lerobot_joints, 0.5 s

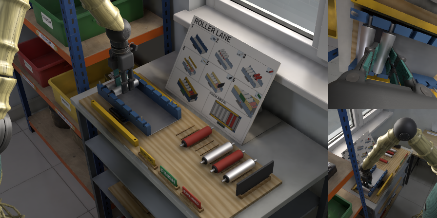R joints 141 -10 0 113 17 -29 7, 681 -163 67, 0 0 -100, -28 -96 0, 29. Torso joints 599. Camera -384 -1183 1128, 61 48 -63, 59 -81 -5
{"j1.pos": 141.1, "j2.pos": -9.7, "j3.pos": -0.5, "j4.pos": 112.9, "j5.pos": 17.0, "j6.pos": -29.0, "j7.pos": 7.0, "grip.pos": 26, "t1.pos": 599.2}

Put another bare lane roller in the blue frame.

{"j1.pos": 140.5, "j2.pos": -9.6, "j3.pos": -0.5, "j4.pos": 112.8, "j5.pos": 17.0, "j6.pos": -28.5, "j7.pos": 6.9, "grip.pos": 35, "t1.pos": 599.2}
